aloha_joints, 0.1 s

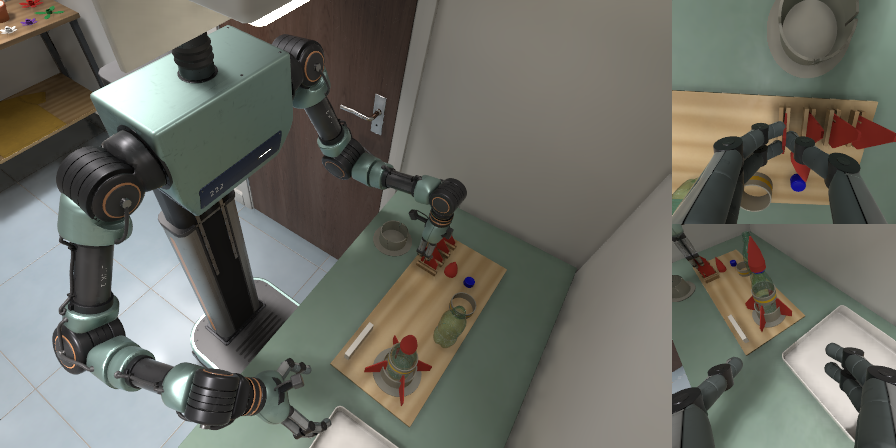R joints -1 32 119 60 -79 54, 481 -212 218, 39 55 -74, 82 -58 0, 90, tips 0 -54 145, 12 53 147, -12 53 147. L joints 10 16 96 17 -105 -89, 467 326 89, 1 0 -100, 1 100 0, 0, tips 0 8 145, 12 -6 146, -12 -7 146. Torso joints 816. Base. Camera 633 -385 1060, -35 51 -79, 80 61 3
[0.168, 0.282, 1.679, 0.288, -1.833, -1.550, 0.00, 0.000, 0.008, 0.145, 0.012, -0.006, 0.146, -0.012, -0.007, 0.146, -0.019, 0.554, 2.072, 1.053, -1.379, 0.945, 0.72, 0.000, -0.054, 0.145, 0.012, 0.053, 0.147, -0.012, 0.053, 0.147, 0.816, 0.000, 0.000, 0.000]

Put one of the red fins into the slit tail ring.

[0.130, 0.310, 1.780, 0.321, -1.890, -1.307, 0.00, 0.000, -0.016, 0.130, 0.012, 0.014, 0.136, -0.012, 0.011, 0.137, -0.020, 0.556, 2.073, 1.054, -1.378, 0.946, 0.72, 0.000, -0.055, 0.145, 0.012, 0.053, 0.147, -0.012, 0.053, 0.147, 0.816, 0.000, 0.000, 0.000]
